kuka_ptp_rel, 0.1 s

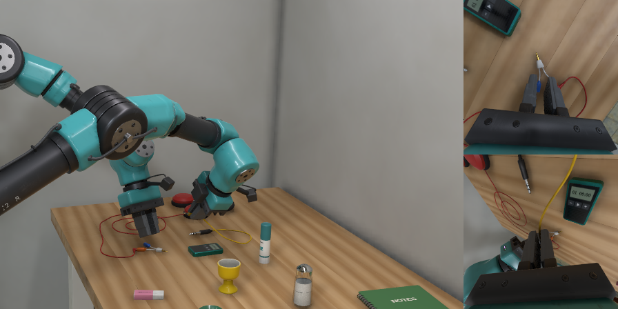R joints -8 59 56 20 69 9, 771 -75 98, -9 61 -79, -16 -79 -59, 6. L joints -17 52 85 9 40 -77, 683 4 45, 2 -45 -89, -100 -6 1, 15. Camera -213 -1309 653, 64 73 -25, 76 -65 4

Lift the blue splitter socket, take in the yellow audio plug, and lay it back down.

R: GRIP(0.0)
L: PTP_REL {A1 0.08, A2 0.58, A3 -0.14, A4 0.09, A5 -0.43, A6 -0.20}
